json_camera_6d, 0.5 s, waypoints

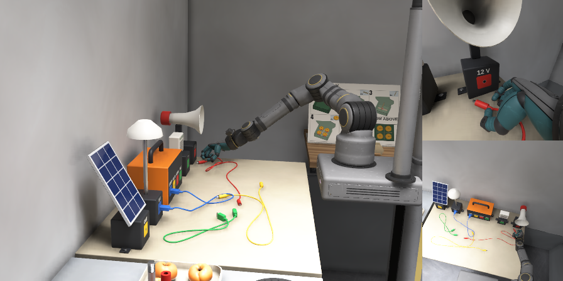R -25 81 1982, -58 78 -23, -59 -21 78, 10, tips 14 23 91, 14 56 92, 5 37 62. Base. Camera 579, 1 -97 -25
{"arm": {"position": [-0.025, 0.081, 1.982], "rotation": [-0.561, -0.591, -0.579, -0.588, -0.208, 0.782], "gripper": 0.010, "thumb": [0.014, 0.023, 0.091], "index": [0.014, 0.056, 0.092], "middle": [0.005, 0.037, 0.062]}, "base": [0.000, 0.000, 0.000]}

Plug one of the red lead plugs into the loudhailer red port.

{"arm": {"position": [-0.025, 0.089, 1.984], "rotation": [-0.561, -0.591, -0.579, -0.587, -0.209, 0.782], "gripper": 0.010, "thumb": [0.014, 0.023, 0.091], "index": [0.014, 0.056, 0.092], "middle": [0.005, 0.037, 0.063]}, "base": [0.000, 0.000, 0.001]}
